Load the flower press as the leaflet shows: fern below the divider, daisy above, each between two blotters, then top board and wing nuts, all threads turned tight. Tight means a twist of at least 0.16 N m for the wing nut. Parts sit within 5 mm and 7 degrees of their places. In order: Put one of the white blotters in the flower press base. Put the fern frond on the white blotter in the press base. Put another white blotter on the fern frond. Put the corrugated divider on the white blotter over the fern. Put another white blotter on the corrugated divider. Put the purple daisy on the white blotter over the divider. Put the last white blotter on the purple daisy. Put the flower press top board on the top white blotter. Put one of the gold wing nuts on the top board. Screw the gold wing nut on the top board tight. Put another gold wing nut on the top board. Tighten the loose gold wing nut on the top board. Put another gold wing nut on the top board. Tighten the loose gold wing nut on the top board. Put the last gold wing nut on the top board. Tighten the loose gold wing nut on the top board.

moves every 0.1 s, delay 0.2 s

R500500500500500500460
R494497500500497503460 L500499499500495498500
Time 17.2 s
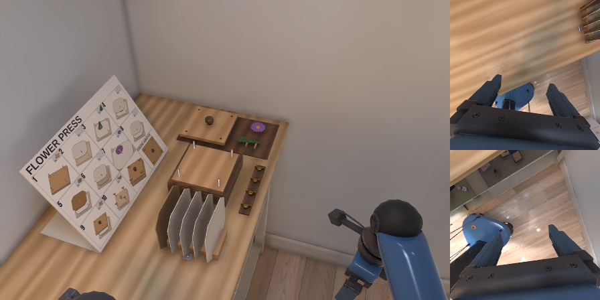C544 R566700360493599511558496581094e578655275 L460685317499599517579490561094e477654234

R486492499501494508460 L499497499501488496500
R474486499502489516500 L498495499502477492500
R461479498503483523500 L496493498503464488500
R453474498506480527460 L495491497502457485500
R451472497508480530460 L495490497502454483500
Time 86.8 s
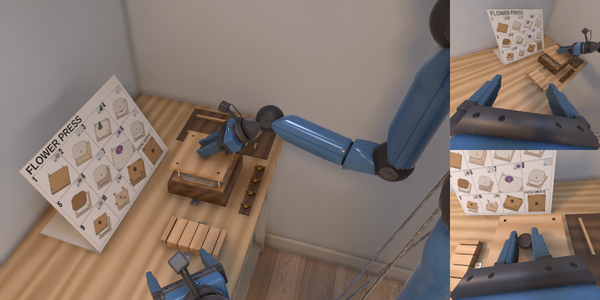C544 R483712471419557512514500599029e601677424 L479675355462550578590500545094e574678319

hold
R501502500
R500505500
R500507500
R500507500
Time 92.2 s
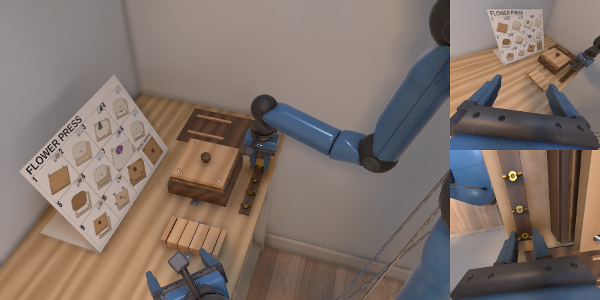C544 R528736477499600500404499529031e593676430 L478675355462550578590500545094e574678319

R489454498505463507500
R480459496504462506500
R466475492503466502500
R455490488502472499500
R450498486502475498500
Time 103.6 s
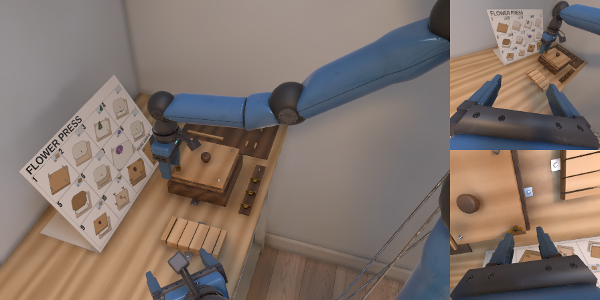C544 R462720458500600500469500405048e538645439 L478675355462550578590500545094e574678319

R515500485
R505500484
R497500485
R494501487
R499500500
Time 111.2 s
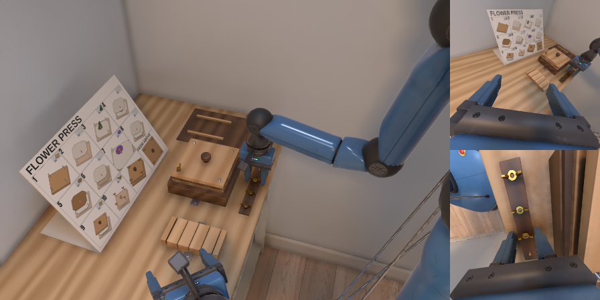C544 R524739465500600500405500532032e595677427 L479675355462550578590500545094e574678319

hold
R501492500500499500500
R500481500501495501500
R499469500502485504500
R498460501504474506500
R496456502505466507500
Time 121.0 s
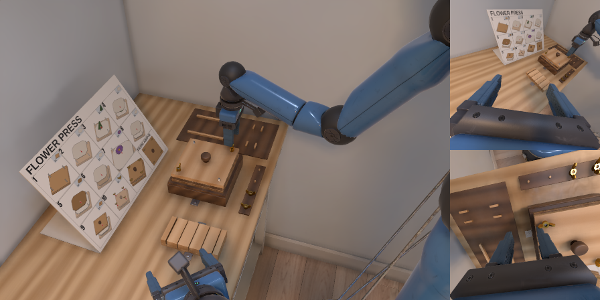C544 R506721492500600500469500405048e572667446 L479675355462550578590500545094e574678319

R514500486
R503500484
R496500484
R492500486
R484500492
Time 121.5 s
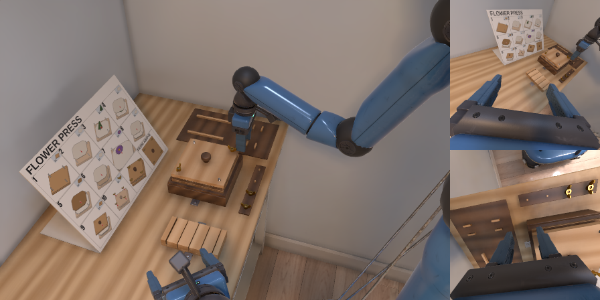C544 R515721485499600501469500405048e580672440 L479675355462550578590500545094e574678319

R478500500
R475499507
R476499512
R486500514
R496500516
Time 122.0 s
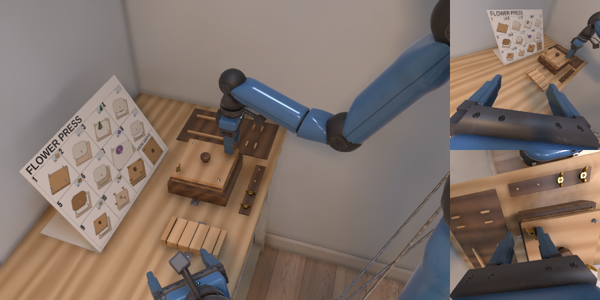C544 R505721484500600500469500405048e574669441 L479675354462550578590500545094e574678319

R504499516
R507499512
R502500499
R495500486500502500500
R498500479500510500500
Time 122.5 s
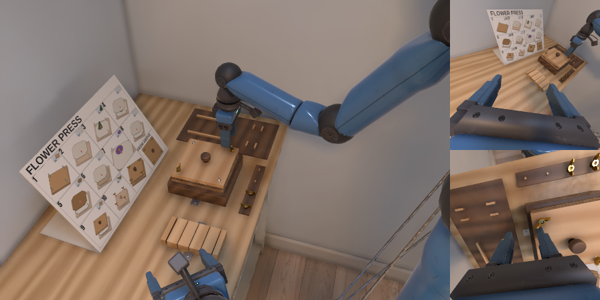C544 R504721491500600500469500405048e570667446 L479675355462550578590500545094e574678319

R506500478500520500500
R511500482500531500500
R510499488500540500500
R506500494500543500500
R502501498500539500466
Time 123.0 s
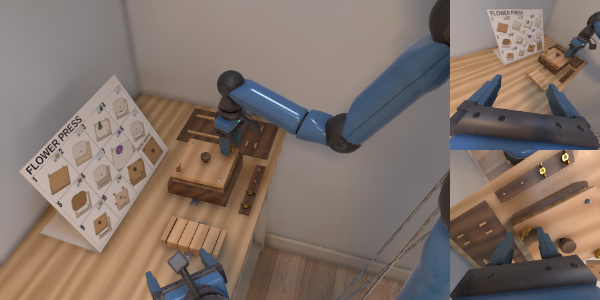C544 R505721482500600500443500418048e574670441 L478675355462550578590500545094e574678319

R500500501500524500500
hold
hold
hold
hold
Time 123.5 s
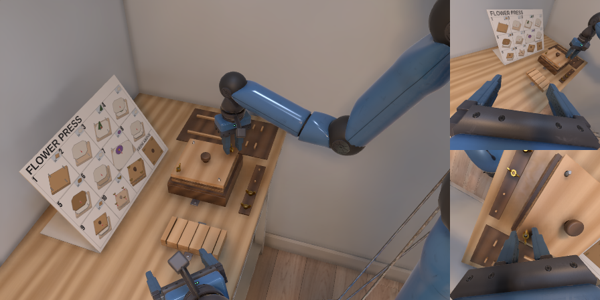C544 R507721480500600501409500460030e575670439 L478675355462550578590500545094e574678319

R501500500500501500500
R501500500500507500500
R501500500500514500500
R500500500500523500500
R500500500500531500500
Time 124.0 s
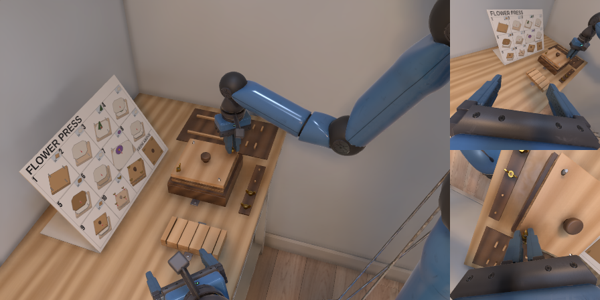C544 R507721480500600500407500463014e575671439 L478675355462550578590500545094e574678319

R501500501500536500500
R501500501500538500500
R501499500500539500500
R501499500500538500500
R501499500500536500500
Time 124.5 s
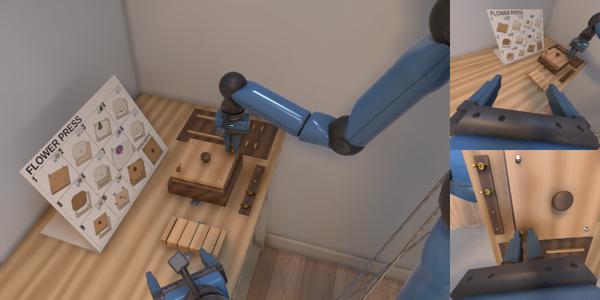C544 R507721480500600500402500521014e575670439 L478675355462550578590500545094e574678319

R501499501500533500500
R501499501500526500500
R501499501500518500500
R501499501500510500500
hold
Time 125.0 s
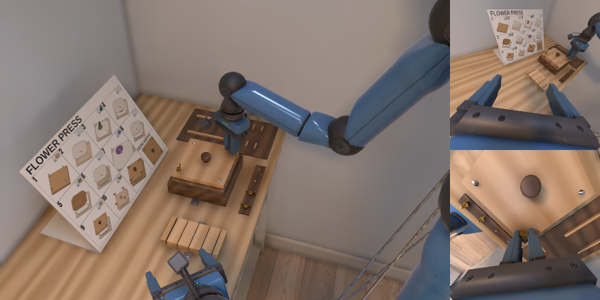C544 R506721480500600500435500576018e575670439 L478675355462550578590500545094e574678319

hold
R501500500500500500500
hold
hold
hold
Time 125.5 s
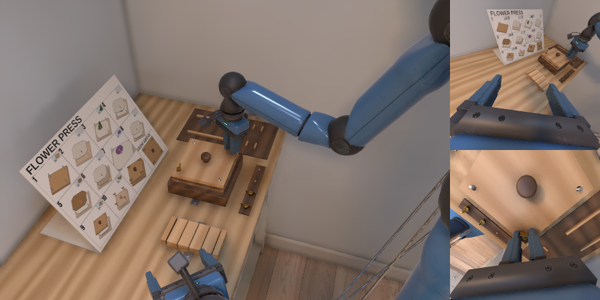C544 R506721480499600500437500578018e575670439 L478675355462550578590500545094e574678319

R500500500500500500500
hold
hold
hold
R501500500500501500528
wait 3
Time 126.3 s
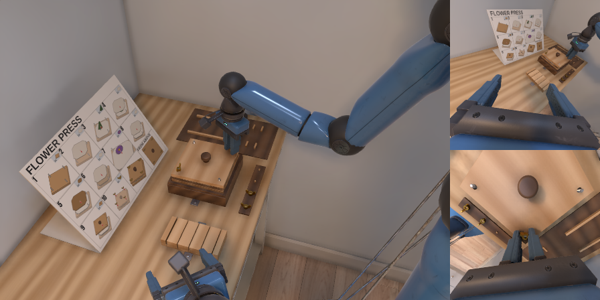C544 R506721480499600500436500577018e575670439 L479675355462550578590500545094e574678319

R500499500
hold
hold
R500494501500502500500
R501485501500503500500
R506482492501496501500
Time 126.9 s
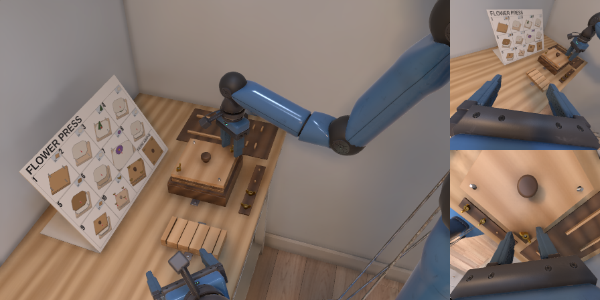C544 R506721480499600500437500578046e575670439 L479675355462550578590500545094e574678319

R513485477503486503500
R519491464504479504500
R522496458504475505500
R522503457503473505500
R521509458502474503500
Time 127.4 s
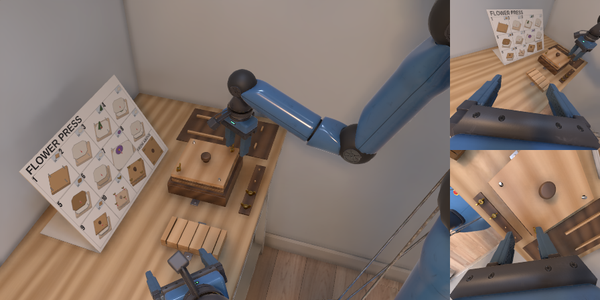C544 R511714471495600503426494567046e583674433 L478675355462550578590500545094e574678319

R516522469500481498500
R508536484498489493500
R502537494497496492500
R500527498497499494500
R500515500498500496500
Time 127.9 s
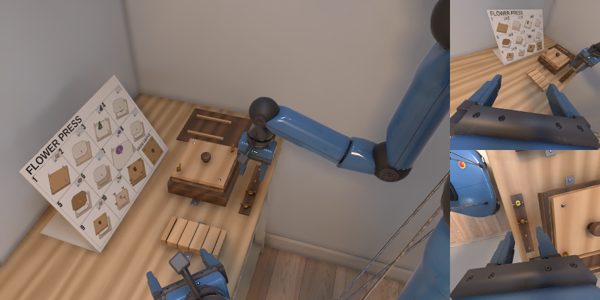C544 R521723453494600503406493533046e598677424 L479675355462550578590500545094e574678319

R501505500
hold
hold
hold
hold
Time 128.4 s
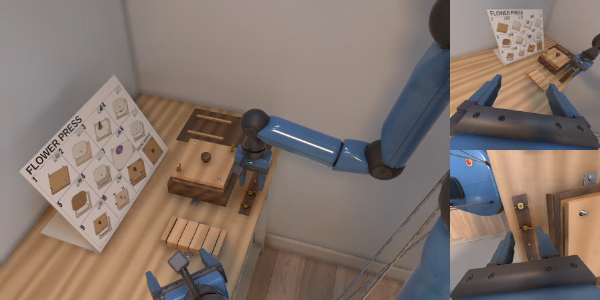C544 R521731453500600500405500533046e595677425 L479675355462550578590500545094e574678319

R499500500
R498500500
hold
hold
R501501500
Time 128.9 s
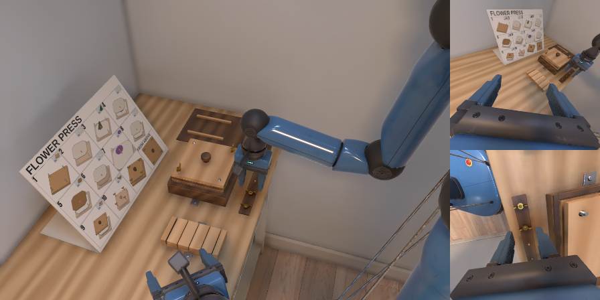C544 R520731453500600500405500533046e595677425 L478675355462550578590500545094e574678319

R500508500
R500516500
R499519499
R500518499
R500510500
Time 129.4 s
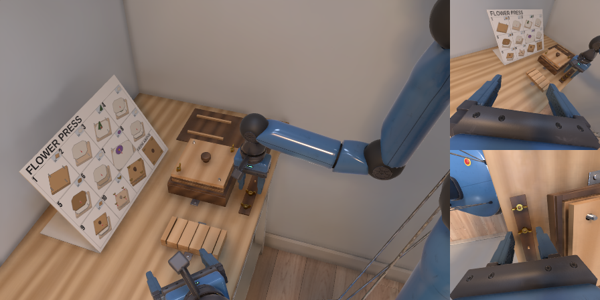C544 R520736453500600500405500533046e595677425 L479675355462550578590500545094e574678319

hold
hold
R500500500500499500480
hold
hold
hold
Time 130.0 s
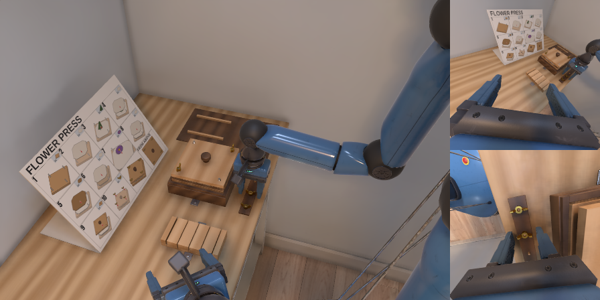C544 R520739453500600500405500532046e595677425 L479675355462550578590500545094e574678319

hold
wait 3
R500491500501499501500
R500480500501496502500
R499468500502485504500
R498460501504473506500
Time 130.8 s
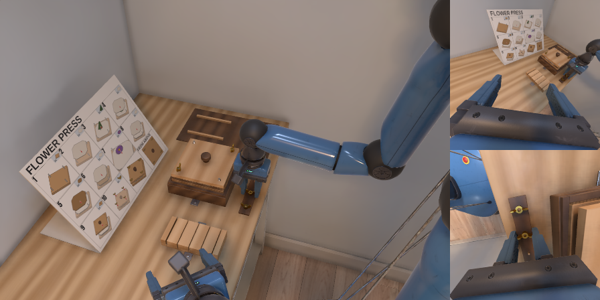C544 R520739453500600500405500532031e595677425 L479675355462550578590500545094e574678319

R494456504505466507500
R489458509505463506500
R478472518504466503500
R469488526503470499500
R464496532502473497500
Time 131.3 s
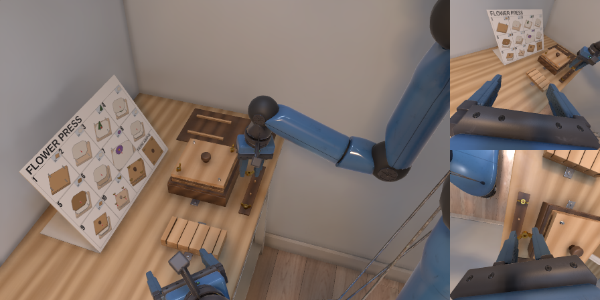C544 R517717455487599504402488481031e597677425 L479675355462550578590500545094e574678319

R463498533502474497500
R464499532502475498500
R465499531502475498500
R464499531503475497500
R464499531503475497500
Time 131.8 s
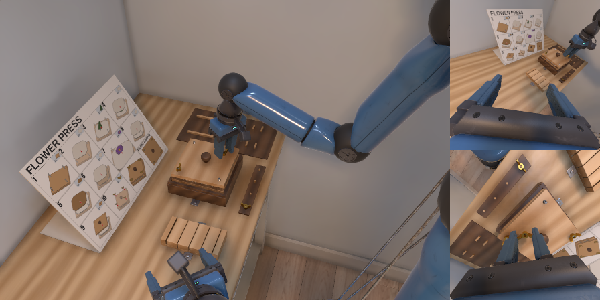C544 R498714471490599502425493434031e575671436 L478675355462550577590500545094e574678319

R466499530502476498500
R469500528502478498500
R478504519500485496500
R488507510499492495500
R496505504500497497500
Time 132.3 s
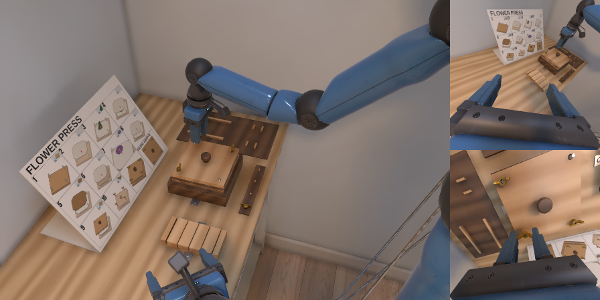C544 R480714488495600501462499408031e553656449 L478675355462550577590500545094e574678319

hold
R501500499500500500500
hold
hold
R501504500
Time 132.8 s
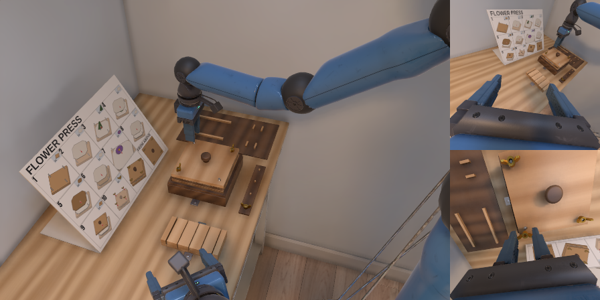C544 R476716490500600500469500405031e547649453 L479675355462550578590500545094e574678319

R502507499500499500500
R502507499
R501505499
R501504500
R500504500
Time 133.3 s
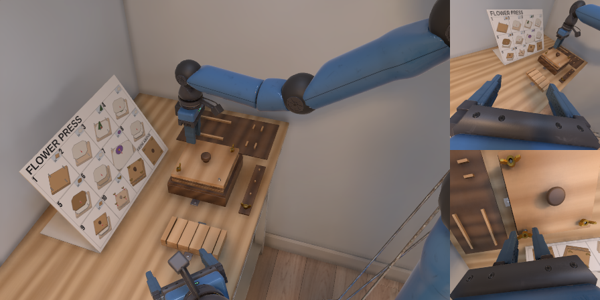C544 R477718490500600500469500405031e547649453 L478675355462550578590500545094e574678319

hold
hold
R500500500500500500517
hold
hold
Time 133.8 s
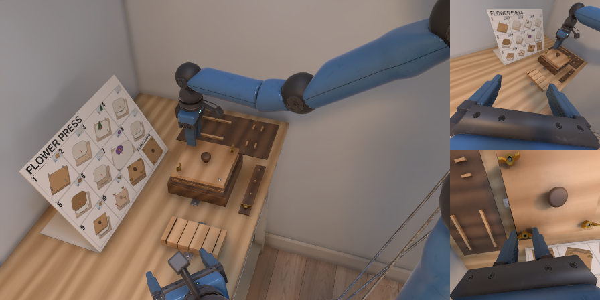C544 R477720490500600500470500405031e547649453 L479675355462550578590500545094e574678319

hold
R499499501
R492499506501500503500
R485499513502501505500
R489499520502501505500
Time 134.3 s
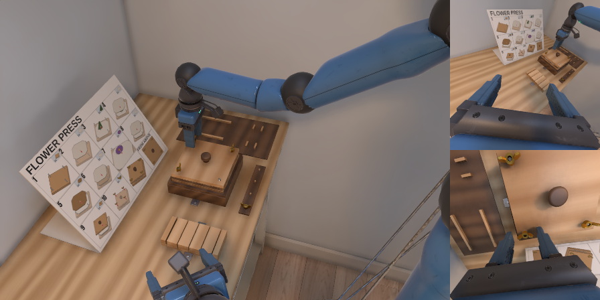C544 R477720490500600500470500405048e547648453 L479675355462550578590500545094e574678319

R498500523501500505500
R505500520
R510500515
R516500506
R522500498
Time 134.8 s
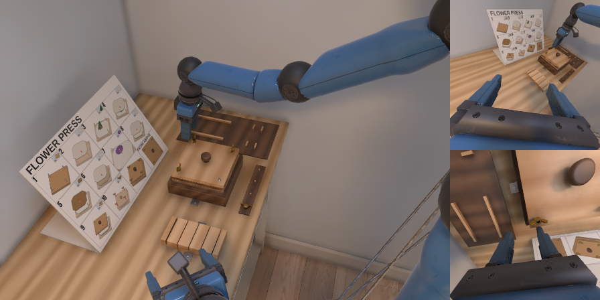C544 R474720500492600502469500405048e545644458 L478675355462550578590500545094e574678319

R524500492
R524500489
R515500486
R504500484
R496500484
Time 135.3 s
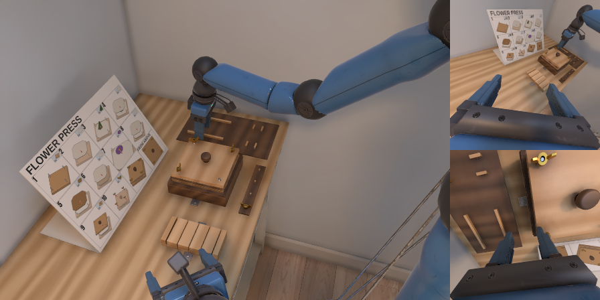C544 R483720500492600503469500405048e556656454 L478675355462550578590500545094e574678319

R491501486
R484501492
R478500500
R474499507
R475498511
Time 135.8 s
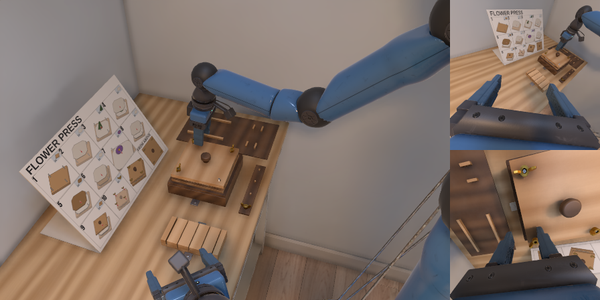C544 R482720492492600503469500405048e555657451 L479675355462550578590500545094e574678319

R486499514
R498500516
R505499515
R509499514
R517499508
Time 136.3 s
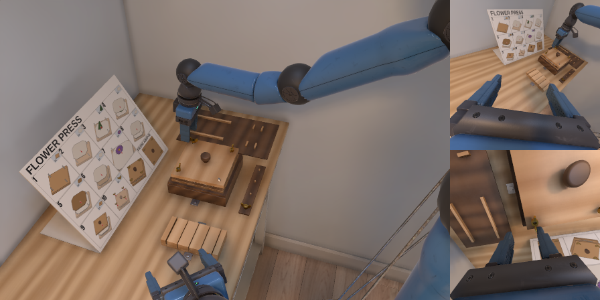C544 R473721498492600502469500405049e545644457 L478676355462550578589500545094e574678319

R524500500
R526501493
R524501489
R514500485
R504500483
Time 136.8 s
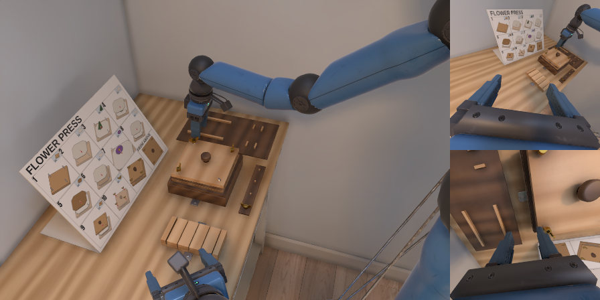C544 R482720500492600503469500405048e554653455 L478675355462550578590500545094e574678319

R496500484
R492501486
R485501492
R477500500
R474499507
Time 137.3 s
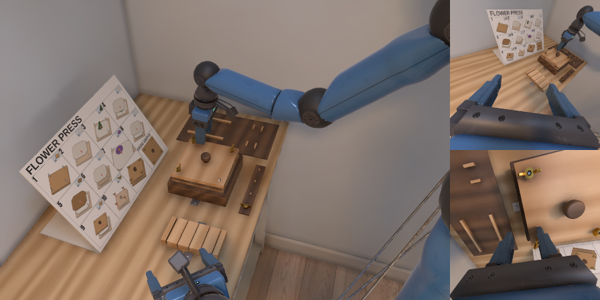C544 R484720493492600503469500405048e557658450 L479675355462550578590500545094e574678319

R476499512
R487500514
R497499516
R505499515
R509499514
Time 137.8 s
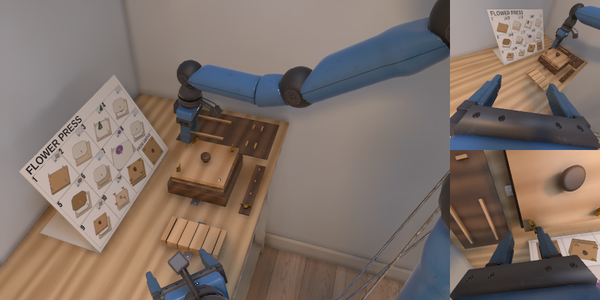C544 R473721496492600502469500405048e545645456 L478675355462550577589500545094e574678319

R517499508
R523500500
R526501493
R525501488
R514500485
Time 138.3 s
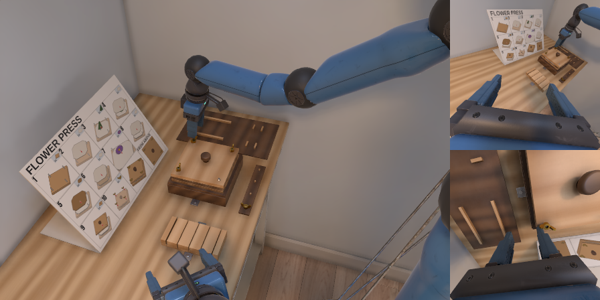C544 R478720501492600503469500405048e551650457 L478675355462550578590500545094e574678319

R504500484
R496500484
R493501486
R495501490
hold
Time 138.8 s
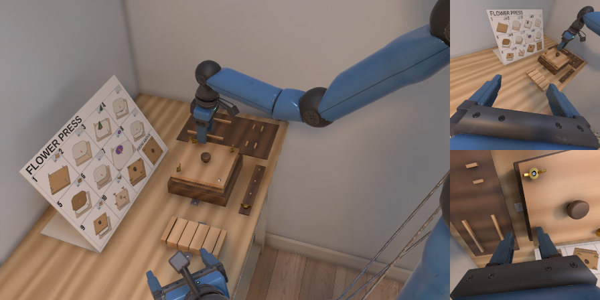C544 R485720495491600503469500405048e558658451 L479675355462550578590500545094e574678319

hold
hold
hold
hold
R489499502
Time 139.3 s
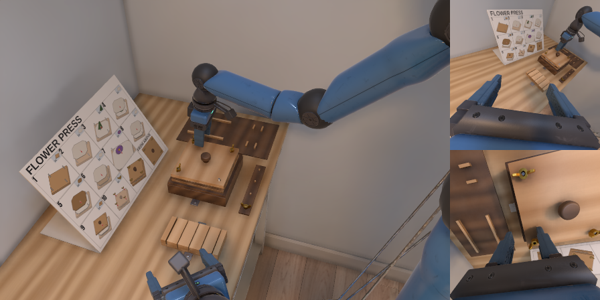C544 R484721492492600503469500405048e557658450 L479675355462550578590500545094e574678319

R478500504
R474499508
R476499511
R486500514
R497499515
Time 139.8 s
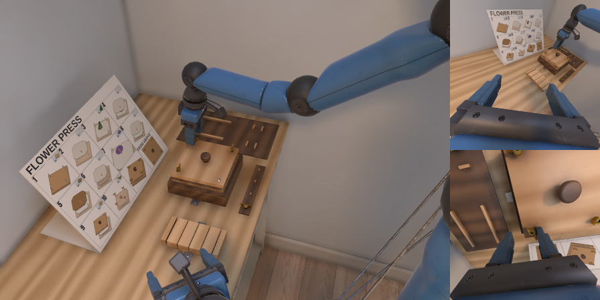C544 R477721494492600503469500405048e550651453 L479675355462550578590500545094e574678319

R505499515
R509499515
R516500508
R523500499
R526501492
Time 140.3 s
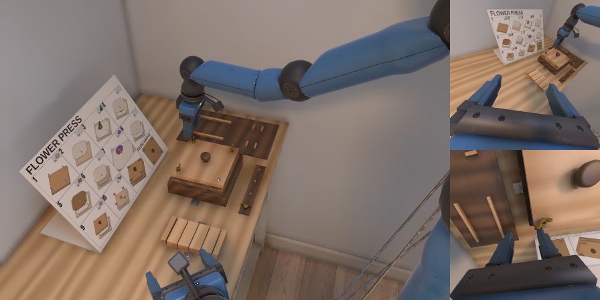C544 R475721501492600503469500405048e546644459 L479675354462550578590500545094e574678319

R525501488
R514500486
R504500484
R496500484
R491501486
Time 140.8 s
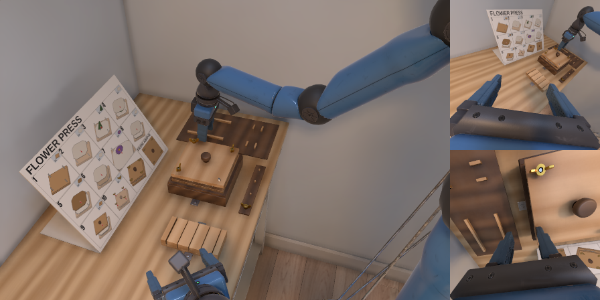C544 R486721497491600503469500405048e557657453 L479675355462550578590500544094e574678319

R484501492
R478500499
R475499507
R475499512
R486499514
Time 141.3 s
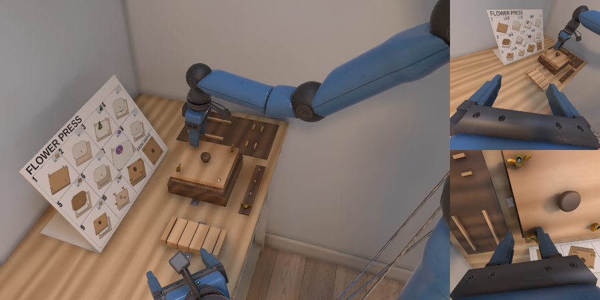C544 R480721493492600503469500405048e553654452 L479675355462550578590500545094e574678319

R497499515
R505499515
R507499513
R501499500
R495500486500502500500
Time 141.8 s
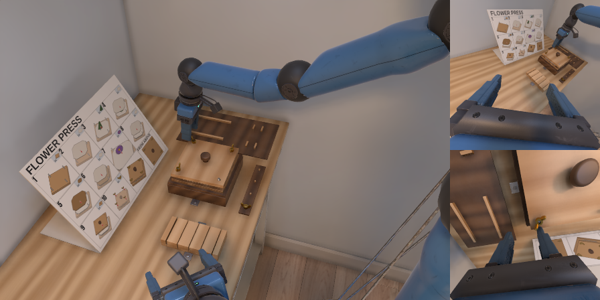C544 R474721500492600502469500405048e545644458 L478675354462550578589500545094e574678319

R498501478499510499500
R506500477498520498500
R510499482497531497500
R511500488497540496500
R507500495497543496500
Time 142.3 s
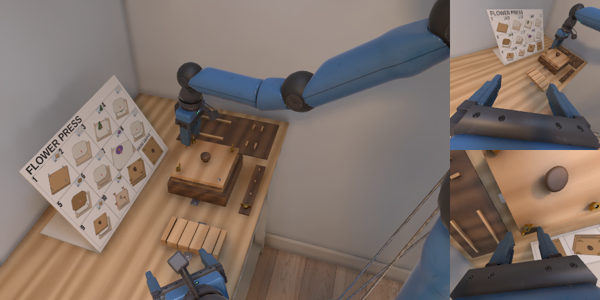C544 R474721493494600502454499411048e547648454 L478675355462550578590500545094e574678319

R502500499498539497466
R500500500499524499500
hold
R500499500500501500500
hold
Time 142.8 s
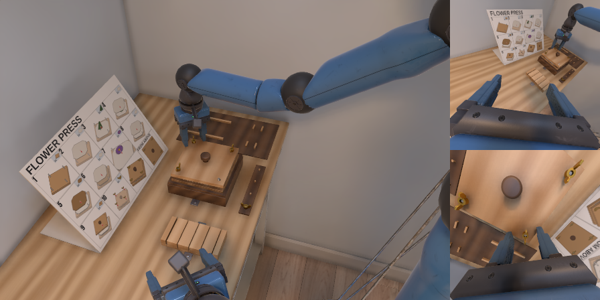C544 R477721490500600500409500459046e547648453 L478675355462550578590500545094e574678319

hold
R501500500500501500500
R500500500500507500500
R500500500500514500500
R500500500500523500500
